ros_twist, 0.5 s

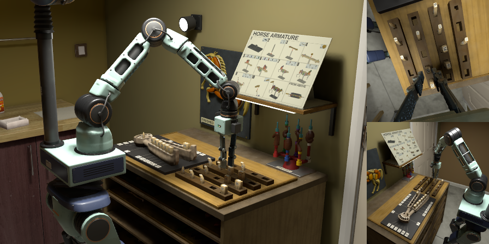R 463 -244 116, 0 1 -100, 100 3 0, 28. Base. Camera -711 -1538 767, 57 77 -27, 80 -60 1

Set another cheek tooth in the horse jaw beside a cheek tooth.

twist: {linear: {x: -0.003, y: -0.012, z: -0.052}, angular: {x: -0.01, y: 0.01, z: 0.00}}
gripper: {position: 0.028}
cmd_vel: {linear: {x: 0.000, y: 0.000}, angular: {z: 0.000}}
